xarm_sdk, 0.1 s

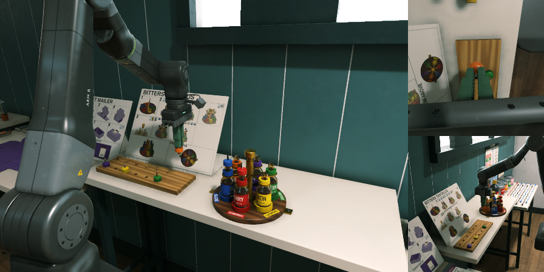R 548 59 154, 0 1 -100, -100 -7 0, 5. Base. Camera -147 -441 494, 81 47 -35, 49 -87 -2
arm.set_servo_cartesian([547.9, 58.7, 154.2, -180.0, 0.3, -86.0])
arm.set_gripper_position(42)
base.move(0.0, 0.0, 0.0)

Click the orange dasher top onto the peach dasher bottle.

arm.set_servo_cartesian([558.6, 9.7, 175.1, -180.0, 0.0, -86.0])
arm.set_gripper_position(0)
base.move(-0.2, 0.1, 0.0)
